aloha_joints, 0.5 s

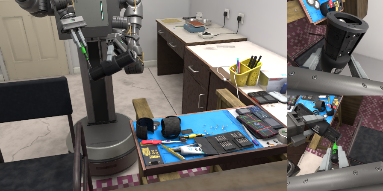R joints 119 18 -100 126 -63 -11 165, 496 -33 307, 46 32 -83, 56 -83 -1, 16. L joints 28 -4 -22 126 12 -104 -111, 570 97 235, 72 -25 -65, 50 -46 74, 69. Torso joints 663. Camera 1620 47 611, -88 15 -46, 18 98 -3
[0.483, -0.069, -0.379, 2.204, 0.213, -1.812, -1.940, 0.63, 2.082, 0.314, -1.754, 2.192, -1.102, -0.191, 2.886, 0.14, 0.663]

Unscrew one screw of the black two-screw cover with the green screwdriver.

[0.483, -0.068, -0.379, 2.206, 0.213, -1.813, -1.939, 0.46, 2.079, 0.313, -1.754, 2.186, -1.102, -0.189, 2.880, 0.00, 0.663]
